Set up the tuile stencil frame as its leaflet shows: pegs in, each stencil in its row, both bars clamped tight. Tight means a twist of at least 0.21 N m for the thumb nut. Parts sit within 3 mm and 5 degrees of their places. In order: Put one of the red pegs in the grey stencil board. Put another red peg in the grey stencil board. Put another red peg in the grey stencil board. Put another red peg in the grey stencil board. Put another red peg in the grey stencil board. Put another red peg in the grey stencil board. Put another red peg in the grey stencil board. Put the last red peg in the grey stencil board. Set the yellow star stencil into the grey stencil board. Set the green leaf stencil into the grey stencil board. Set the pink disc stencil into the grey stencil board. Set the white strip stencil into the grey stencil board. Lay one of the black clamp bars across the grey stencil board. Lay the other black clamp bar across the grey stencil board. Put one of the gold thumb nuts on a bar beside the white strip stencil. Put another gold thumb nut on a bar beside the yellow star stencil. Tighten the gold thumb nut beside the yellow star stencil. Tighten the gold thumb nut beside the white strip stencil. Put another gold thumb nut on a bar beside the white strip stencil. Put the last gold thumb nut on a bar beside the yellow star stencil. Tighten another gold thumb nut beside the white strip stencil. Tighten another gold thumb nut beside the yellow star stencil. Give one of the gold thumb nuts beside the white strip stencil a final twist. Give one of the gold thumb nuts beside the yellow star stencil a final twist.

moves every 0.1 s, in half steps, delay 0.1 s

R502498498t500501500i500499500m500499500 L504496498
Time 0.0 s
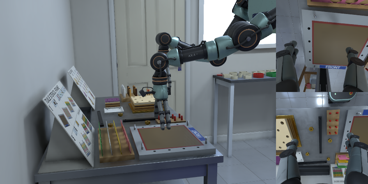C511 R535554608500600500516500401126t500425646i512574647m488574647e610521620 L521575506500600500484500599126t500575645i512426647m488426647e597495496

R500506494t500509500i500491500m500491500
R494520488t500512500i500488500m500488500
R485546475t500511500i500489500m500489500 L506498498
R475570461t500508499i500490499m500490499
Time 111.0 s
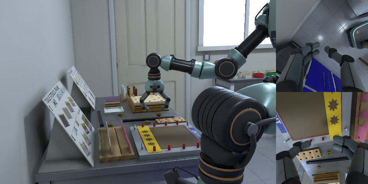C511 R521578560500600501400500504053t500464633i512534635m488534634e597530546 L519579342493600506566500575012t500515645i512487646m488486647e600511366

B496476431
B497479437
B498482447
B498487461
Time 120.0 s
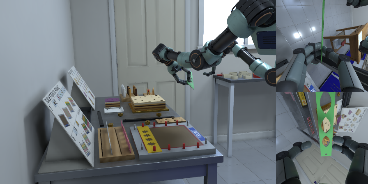C511 R596546658429565529432427497051t500465631i512533632m488533632e680548587 L573556629568573512573437473000t500506645i512493646m488493646e575519551

R484512503 L521498521
hold
hold
hold
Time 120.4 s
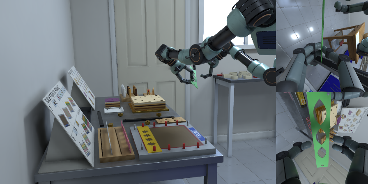C511 R593549659429564528432427496051t500465631i512533632m488533632e678548586 L577556633569571512571436471000t500506645i512493646m488493646e575513556

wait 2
L500498496
R502498498 L498498496
hold
R502498498
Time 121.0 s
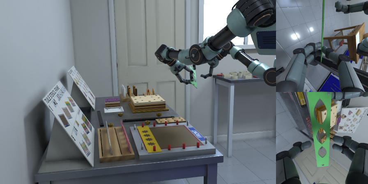C511 R593549659429564528432427496051t500465631i512533632m488533632e678548587 L577556633569571512571436471000t500506645i512493646m488493646e575513556

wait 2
B500500502
L502498496 B498502510
B496504521
B494506532
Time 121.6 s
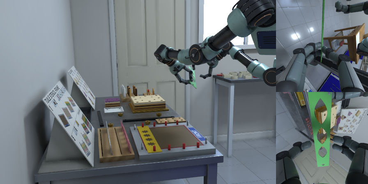C511 R591549658428564527432427495051t500465631i512533632m488533632e677548587 L575556631569571513572436473000t500506645i512493646m488493646e575513554

B492507541
B489509551
B487510560
B486511567
